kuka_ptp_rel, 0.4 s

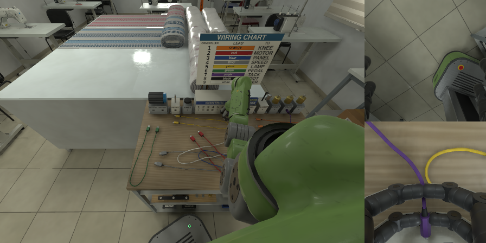R joints 46 25 44 32 135 126 30, 461 -588 34, -1 1 -100, 50 87 0, 0, tips 19 -6 129, 18 3 129, -18 10 128, -18 -12 129. L joints 54 -22 65 70 60 -149 119, 299 498 26, 0 0 -100, 38 -93 0, 126, tips 18 74 147, 18 -74 147, -18 -74 147, -18 74 147. Torso joints 710. Base. Head -30 50. Camera 100 -40 703, 56 -32 -76, -50 -87 0

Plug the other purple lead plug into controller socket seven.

R: PTP_REL {A1 -0.05, A2 1.87, A3 -1.94, A4 -0.80, A5 0.86, A6 -1.39, A7 0.90}
R: GRIP(0.1)
